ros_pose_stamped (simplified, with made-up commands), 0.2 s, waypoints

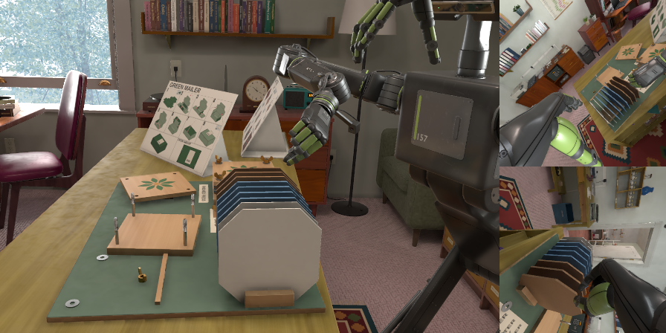R 476 -70 213, 70 -18 -69, 30 95 5, 2, tips 15 34 125, 16 59 125, 6 44 74, -10 40 66, -21 40 59. L 460 202 460, 0 0 -100, -83 56 0, 96, tips 15 12 123, 21 -106 124, 4 -106 125, -13 -107 122, -28 -104 102. Base. Camera 998 764 508, -43 -85 -31, -90 44 2
right_pose: {position: {x: 0.4759, y: -0.0700, z: 0.2127}, orientation: {x: 0.149, y: 0.907, z: -0.035, w: 0.391}}
right_gripper: {position: 0.0025}
right_thumb: {thumb_x: 0.0151, thumb_y: 0.0339, thumb_z: 0.1248}
right_index: {index_x: 0.0159, index_y: 0.0591, index_z: 0.1251}
right_middle: {middle_x: 0.0064, middle_y: 0.0436, middle_z: 0.0740}
right_ring: {ring_x: -0.0096, ring_y: 0.0403, ring_z: 0.0657}
right_little: {little_x: -0.0215, little_y: 0.0395, little_z: 0.0592}
left_pose: {position: {x: 0.4601, y: 0.2025, z: 0.4598}, orientation: {x: -0.467, y: 0.884, z: 0.002, w: 0.000}}
left_gripper: {position: 0.0960}
left_thumb: {thumb_x: 0.0150, thumb_y: 0.0120, thumb_z: 0.1231}
left_index: {index_x: 0.0211, index_y: -0.1056, index_z: 0.1242}
left_middle: {middle_x: 0.0040, middle_y: -0.1062, middle_z: 0.1253}
left_ring: {ring_x: -0.0125, ring_y: -0.1069, ring_z: 0.1215}
left_little: {little_x: -0.0281, little_y: -0.1044, little_z: 0.1022}
base: {forward: 0.0000, left: 0.0000, turn_left: 0.000}

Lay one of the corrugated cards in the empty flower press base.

right_pose: {position: {x: 0.4907, y: -0.0716, z: 0.1983}, orientation: {x: 0.148, y: 0.908, z: -0.036, w: 0.391}}
right_gripper: {position: 0.0038}
right_thumb: {thumb_x: 0.0153, thumb_y: 0.0338, thumb_z: 0.1248}
right_index: {index_x: 0.0164, index_y: 0.0601, index_z: 0.1255}
right_middle: {middle_x: 0.0064, middle_y: 0.0435, middle_z: 0.0740}
right_little: {little_x: -0.0219, little_y: 0.0397, little_z: 0.0578}
left_pose: {position: {x: 0.4605, y: 0.2029, z: 0.4596}, orientation: {x: -0.467, y: 0.884, z: 0.002, w: 0.000}}
base: {forward: -0.0004, left: -0.0003, turn_left: 0.000}
